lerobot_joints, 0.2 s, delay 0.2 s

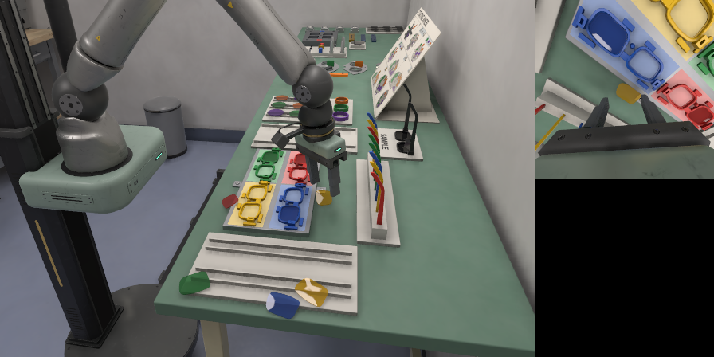R joints -10 36 -19 102 25 38 112, 592 -29 44, 14 6 -99, -69 72 -5, 58. Torso joints 481. Camera 622 -803 522, -17 84 -51, 98 18 -3
{"j1.pos": -9.7, "j2.pos": 36.3, "j3.pos": -19.0, "j4.pos": 101.8, "j5.pos": 25.1, "j6.pos": 38.4, "j7.pos": 112.1, "grip.pos": 52, "t1.pos": 480.8}

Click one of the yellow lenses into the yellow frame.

{"j1.pos": -10.5, "j2.pos": 34.9, "j3.pos": -20.7, "j4.pos": 106.2, "j5.pos": 36.5, "j6.pos": 32.8, "j7.pos": 134.1, "grip.pos": 52, "t1.pos": 481.8}
